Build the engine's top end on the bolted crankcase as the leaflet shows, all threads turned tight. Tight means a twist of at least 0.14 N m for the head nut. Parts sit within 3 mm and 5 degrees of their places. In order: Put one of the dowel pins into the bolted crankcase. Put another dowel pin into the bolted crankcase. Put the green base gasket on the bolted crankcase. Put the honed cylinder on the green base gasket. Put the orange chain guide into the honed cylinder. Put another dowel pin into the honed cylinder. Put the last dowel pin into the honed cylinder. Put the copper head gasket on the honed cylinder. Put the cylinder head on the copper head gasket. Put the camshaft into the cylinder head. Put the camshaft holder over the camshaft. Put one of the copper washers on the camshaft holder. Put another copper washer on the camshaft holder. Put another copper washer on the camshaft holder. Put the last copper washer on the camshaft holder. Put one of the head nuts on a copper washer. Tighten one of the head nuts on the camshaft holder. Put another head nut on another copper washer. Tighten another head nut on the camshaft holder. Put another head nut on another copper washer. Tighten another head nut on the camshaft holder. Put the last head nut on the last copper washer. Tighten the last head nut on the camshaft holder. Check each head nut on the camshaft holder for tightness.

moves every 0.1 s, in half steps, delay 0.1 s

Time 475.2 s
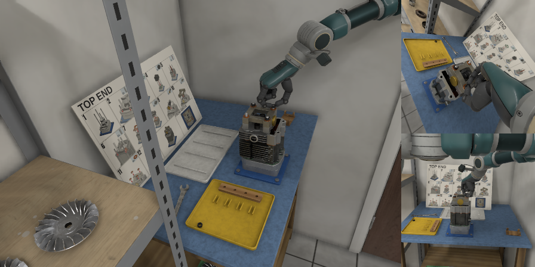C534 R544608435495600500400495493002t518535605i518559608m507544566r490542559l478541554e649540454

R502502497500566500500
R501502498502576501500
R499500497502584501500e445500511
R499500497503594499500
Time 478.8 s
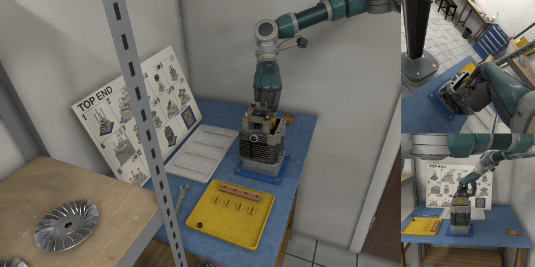C534 R544609434499600494488494401007t518531606i518563608m506543574r490540566l479539559e621540456

R506498494501382498500e396498476
R505498496501390498500e413492476
R504498498501404498500
R504500498501430498500
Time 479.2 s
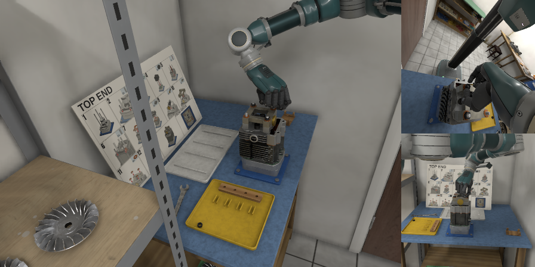C534 R544609433502600495567495426007t518531606i518563608m506543574r490540566l479539559e601540451

R504500498503456499500
R503500499503478499500
hold
hold
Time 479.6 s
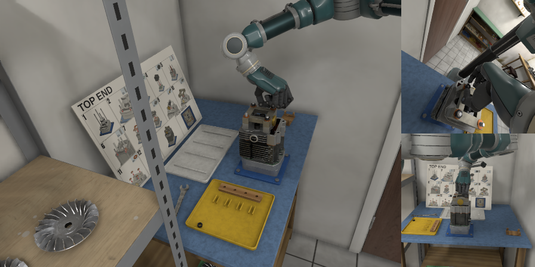C534 R545609433504600497589495455007t517531606i518563608m506543574r490540566l479539559e595540449

Ri500499500
R501500498501502498500t500505500i501495500
R501500498500504500500
R501498498500510500500t500499500i501495500e502496501
R502498497502516501500i500495500
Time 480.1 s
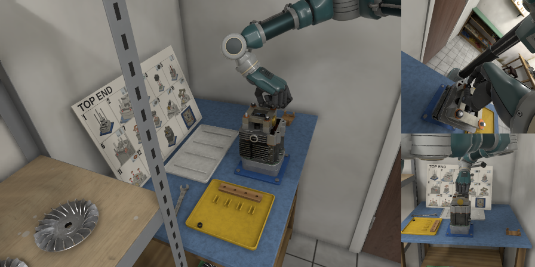C534 R545609434505600497589494454003t517534607i518560608m506543574r490540566l479539559e595540449

R502500497502528501500t500501498i500498498m500500499
R501500498500542500500t501505498i501495497m500500497r500500498l500501498
R498500499500564500500t501509497i501494496r500500497l501500497e534506513
R499500497502586501500t501507497m500500497l501500497
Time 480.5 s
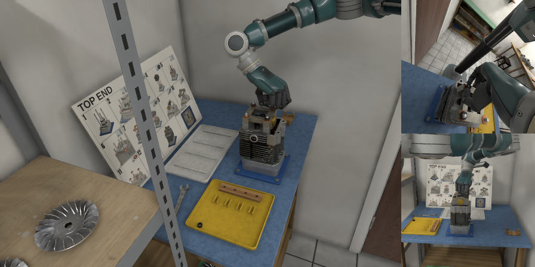C534 R545609434504600496577495437003t517533606i519557608m506544573r490540565l479539559e598540450

R501498498502604501500t501507497i501493496m500500497r500500497l501500498e580502524
R501498498502614501500t501507497m500500497r500500497l500500498
R501498498502618501500i501493497m500500497l500500498e612498519
R501500498502620501500m500500497r500500497l500500498
